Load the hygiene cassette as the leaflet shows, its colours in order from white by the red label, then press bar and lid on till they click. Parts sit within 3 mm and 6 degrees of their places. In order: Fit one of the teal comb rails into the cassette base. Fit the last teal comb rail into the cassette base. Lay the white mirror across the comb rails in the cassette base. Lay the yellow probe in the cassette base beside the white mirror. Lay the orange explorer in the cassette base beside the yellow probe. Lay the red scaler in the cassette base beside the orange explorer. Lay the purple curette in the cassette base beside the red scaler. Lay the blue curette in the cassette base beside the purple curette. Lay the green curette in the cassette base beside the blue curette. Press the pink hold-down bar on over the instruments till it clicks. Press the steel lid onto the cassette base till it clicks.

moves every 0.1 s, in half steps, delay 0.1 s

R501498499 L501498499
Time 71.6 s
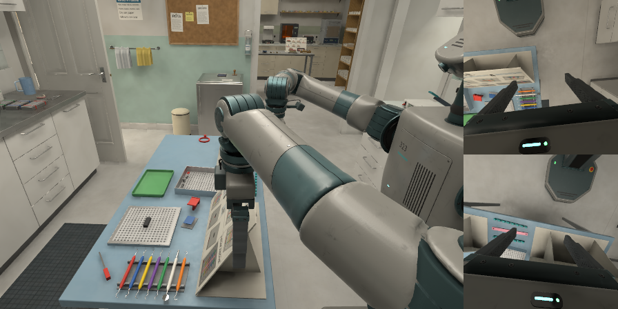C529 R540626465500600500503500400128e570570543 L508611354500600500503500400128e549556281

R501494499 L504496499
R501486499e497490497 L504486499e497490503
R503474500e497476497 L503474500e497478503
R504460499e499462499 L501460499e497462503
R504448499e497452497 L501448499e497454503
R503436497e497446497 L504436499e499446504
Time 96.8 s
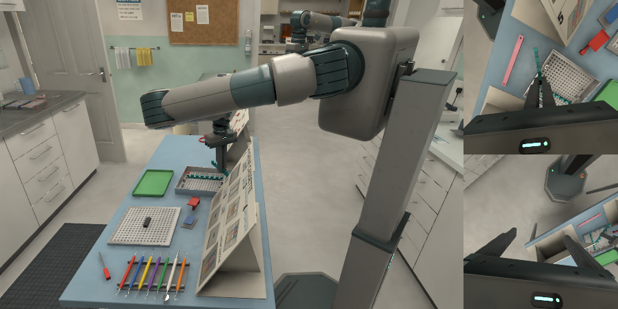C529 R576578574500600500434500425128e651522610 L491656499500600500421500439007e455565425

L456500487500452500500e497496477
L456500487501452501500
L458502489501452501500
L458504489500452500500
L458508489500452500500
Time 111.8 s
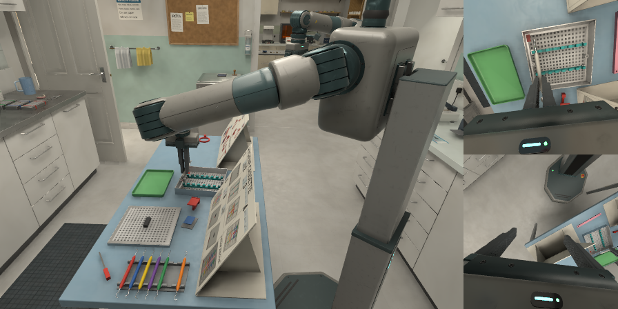C529 R576578574500600500434500425128e651522610 L454660499500600499599500489008e456570418

L500538508
L500522500
hold
L501504499
hold
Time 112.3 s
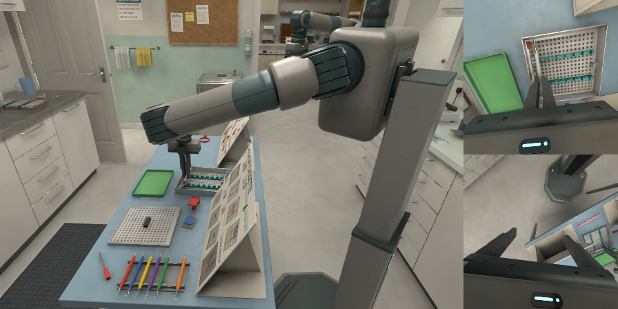C529 R576578574500600500434500425128e651522610 L454666501500600500599500489008e457573420

hold
hold
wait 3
L500498494
hold
hold
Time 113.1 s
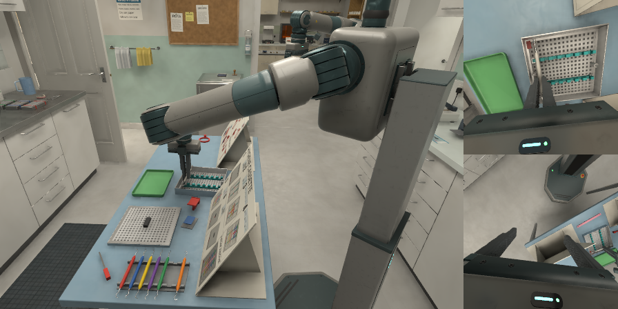C529 R576578574500600500434500425128e651522610 L454667501500600500599500489008e458573420

hold
hold
L501512499
L500526497
L501534499
L501528499
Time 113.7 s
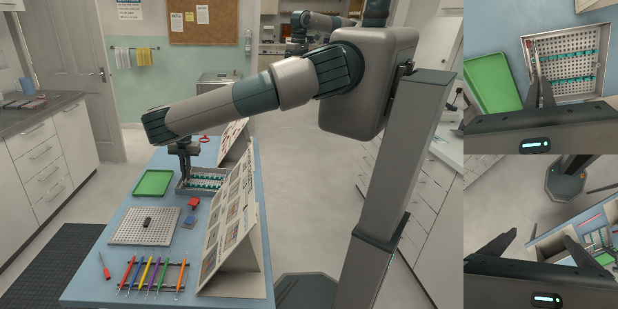C529 R576578574500600500434500425128e651522610 L454670501500600500599500489008e458575420

L501518499
L501510499500500500510
L501506499500500500505
L501502499
hold
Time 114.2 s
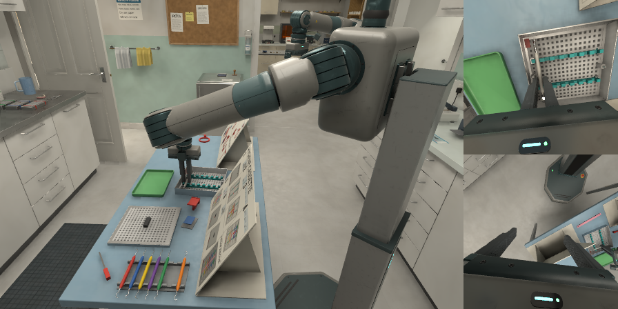C529 R576578574500600500434500425128e651522610 L454673501500600500599500489013e459576421

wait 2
L501476499
L501454496e490472496
L499428479
L497420458500500500505
L493428422
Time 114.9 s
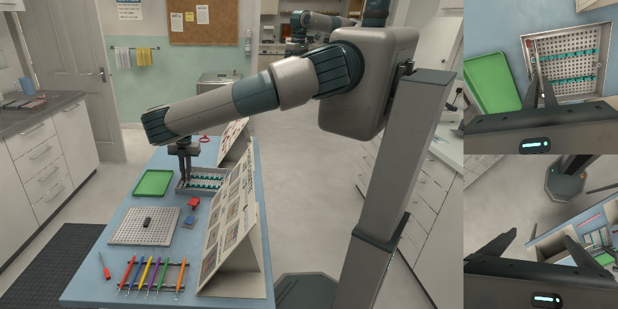C529 R575578574500600500434500425128e651522610 L454666499500600500599500489013e457570417

L491444395500498500500
L490464374
L488478367
L488490364499498499500
L488496364499496499500
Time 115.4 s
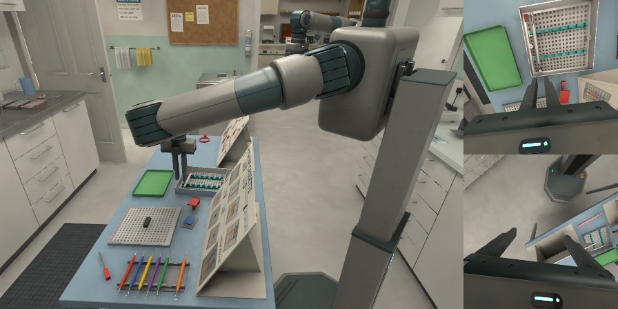C529 R576578574500600500434500425128e651522610 L451656477499600500599501490018e457563392

L488498364
L488498364
L490498366500498500500
L488498364
L488498364500496500500
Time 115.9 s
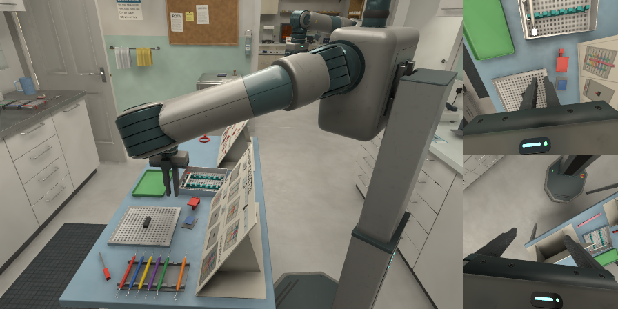C529 R575578574500600500434500425128e651522610 L449656449499600500600501492018e464557368

L488498364499496499497
L490498366
L490498366
L490498366500498500500
L490498366500496500500
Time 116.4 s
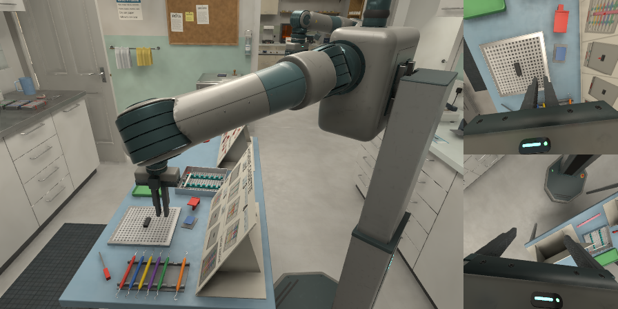C529 R575578574500600500434500425128e651522610 L446656420500600500600500493015e475548348

L490500369
L490504374
L490508380500498500500
L490516388
L493526408
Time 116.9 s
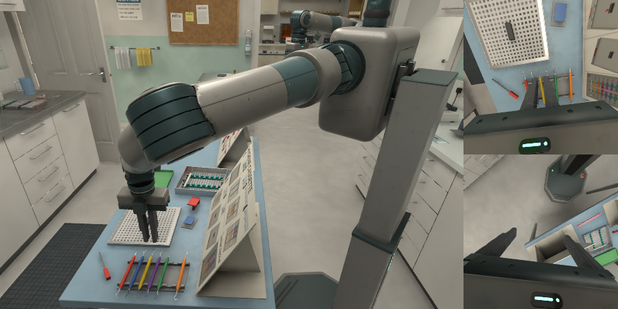C529 R575578574500600500434500425128e651522610 L444657396500600500600500495015e484541338

L495536431499498501500
L497534458
L500528480
L503516494
L503510497500500500500
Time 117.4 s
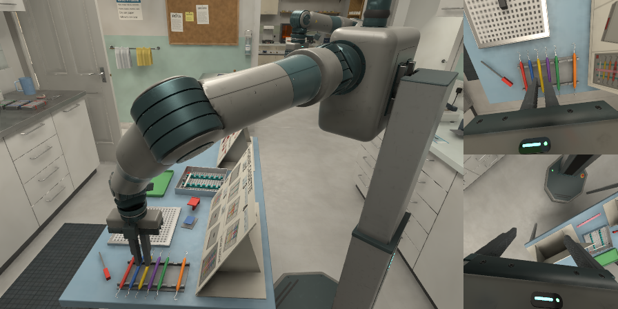C529 R575578574500600500434500425128e651522610 L443664382500600500600500496015e486539336

hold
L503500500
hold
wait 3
L503496503
L504496504
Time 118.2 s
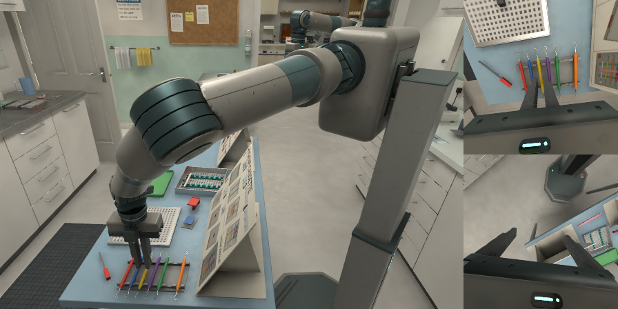C529 R575578574500600500434500425128e651522610 L443665382500600500600500496015e485540336

hold
hold
hold
L501514499
L501530499
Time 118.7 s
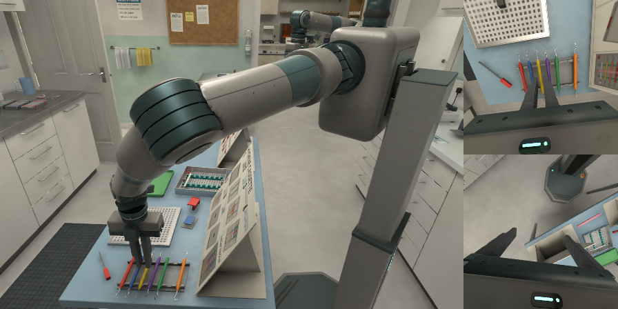C529 R575578574500600500434500425128e651522610 L443665382500600500600500496015e485540336

L503538500
L503534500
L501524499
L503514500
hold
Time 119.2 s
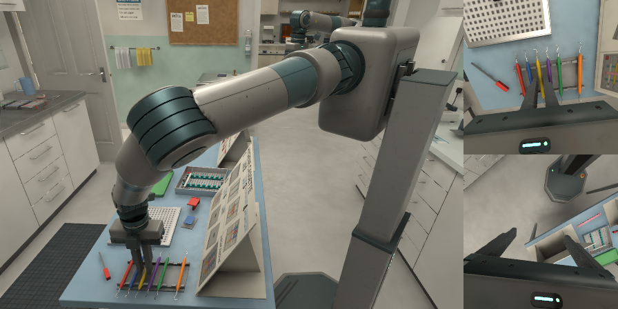C529 R575578574500600500434500425128e651522610 L443673382500600500600500496015e483543339

L503500500
hold
L501498499500500500485
hold
hold
hold
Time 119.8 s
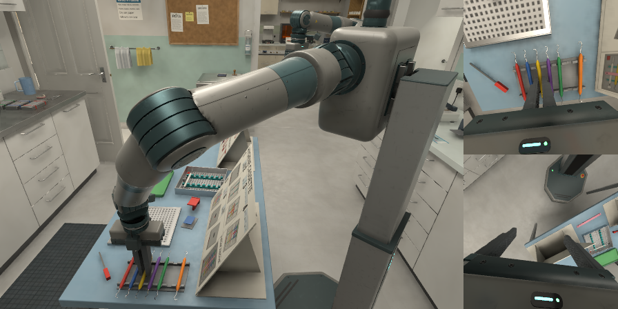C529 R575578574500600500434500425128e651522610 L443673382500600500600500496008e483543339

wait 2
L503474500
L504450504
L507424524
L513414552
L516420586
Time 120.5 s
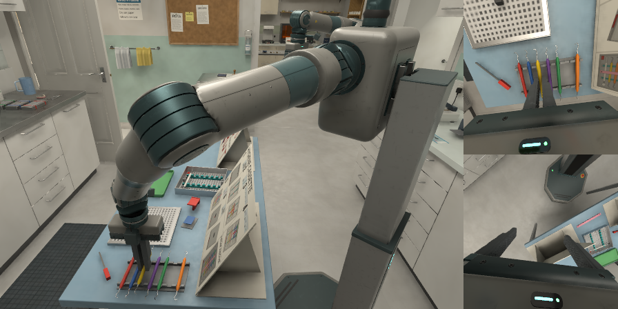C529 R575578573500600500434500425128e651522610 L443665384500600500600500496008e485539337

L519434612
L520454630
L522466637
L523476639500502500500e444540565
L523480639
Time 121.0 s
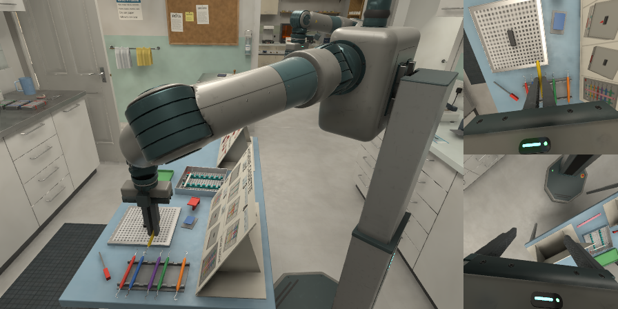C529 R575578574500600500434500425128e651522610 L446654406500600500600500496008e481543341

L522482640500504500500
L522482643500504500500
L523484641
L523484641501504501500
L522486640
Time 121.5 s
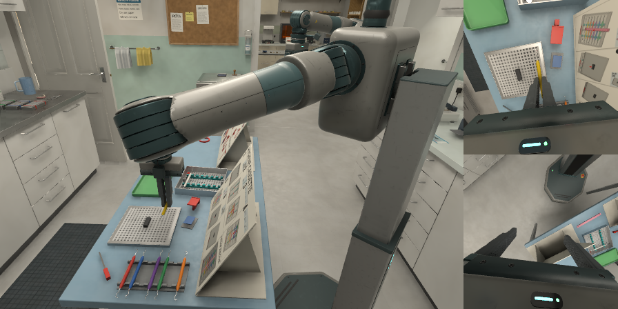C529 R575578574500600500434500425128e651522610 L450650438500600500600500494008e466553363

L520488641501504501500e451534623
L520494641e455532627
L522500640500504500500e461530633
L523506639
L523512639501504501500
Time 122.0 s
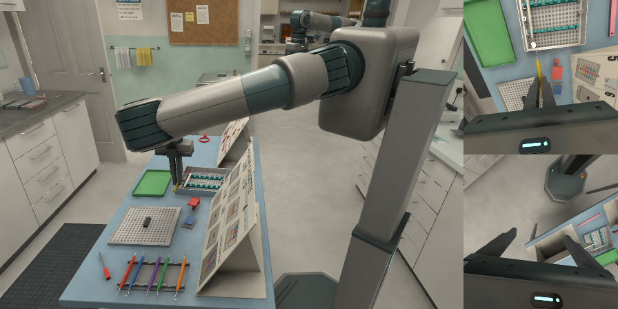C529 R575578574500600500434500425128e651522610 L454649465500600500600500492008e458559383

L525518637501504501500
L526524633
L526534622501504501500
L523546607
L519558581
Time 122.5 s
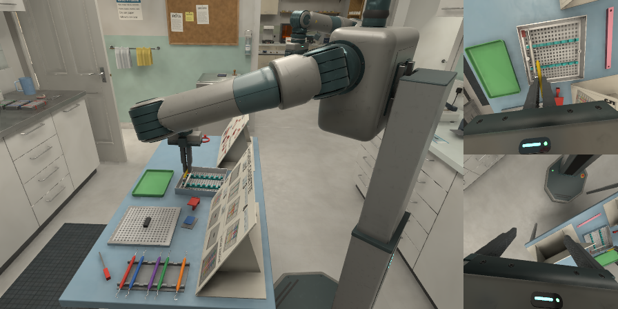C529 R575578574500600500434500425128e651522610 L459655496500600499599500489008e456568415

L512564554
L506554525
L503538508
L501520501
hold
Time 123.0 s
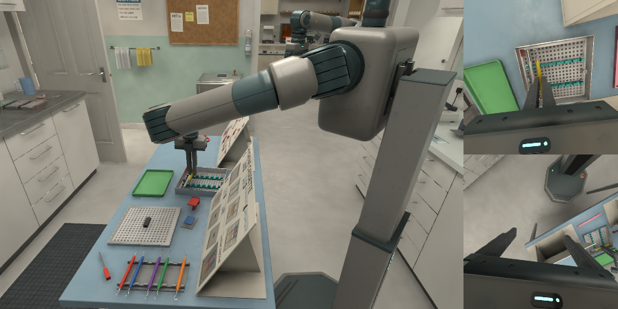C529 R576578574500600500434500425128e651522610 L460666505500600500599500488008e458574423

L501504496
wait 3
L501498499
hold
L500498497
hold
hold
L500514497
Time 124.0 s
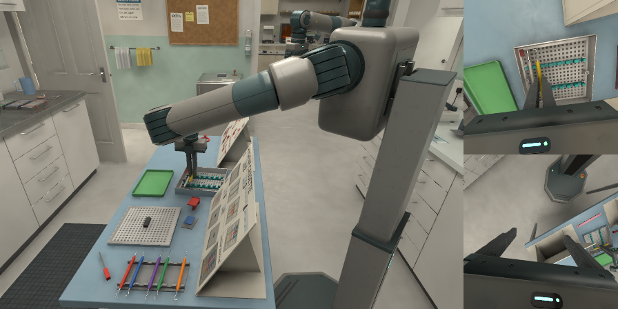C529 R576578574500600500434500425128e651522610 L460667505500600500599500488008e458575423

L499528496e504508510
L501534496
L500528497500500500500
L501518499
L501512499500500500510
